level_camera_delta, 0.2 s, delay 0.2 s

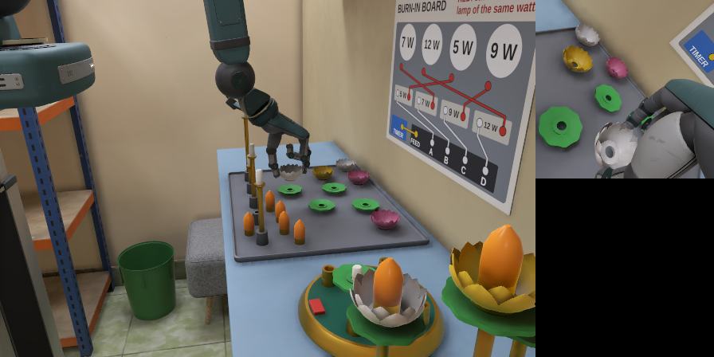R 39 306 843, 0 100 1, 96 0 30, 30, tips 15 17 124, 15 79 126, 7 45 64. Base. Camera 1193, -1 36 93, 100 3 0

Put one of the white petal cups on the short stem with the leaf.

R516476399500524500485t501511499i501489499m500500500
